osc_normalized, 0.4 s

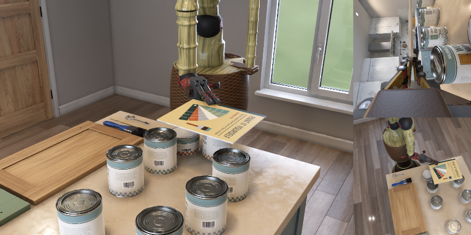R 514 305 189, 63 78 -1, -2 0 -100, 3. Camera 1634 920 677, -76 -52 -39, -56 83 0

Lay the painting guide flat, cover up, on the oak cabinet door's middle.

[0.208, -0.559, -0.005, -0.005, 0.009, 0.013, 0.99]
